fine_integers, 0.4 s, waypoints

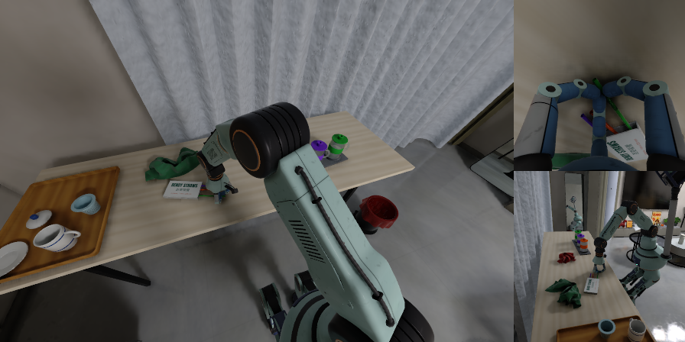R 494 214 783, 2 2 -100, -17 99 2, 3, tips 0 -7 132, 12 7 132, -6 3 132. Base. Head -18 50. Camera 49 186 1451, 61 -20 -77, -31 -95 0
49373,21398,78346,-2618,31091,359,294,0,-750,13190,1228,669,13200,-607,334,13249,0,0,0,-3137,8720

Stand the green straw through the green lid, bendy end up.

45876,12499,79720,-2506,31417,-624,0,0,-583,13064,869,493,13013,-137,70,12922,-1,7,2,-3122,8722
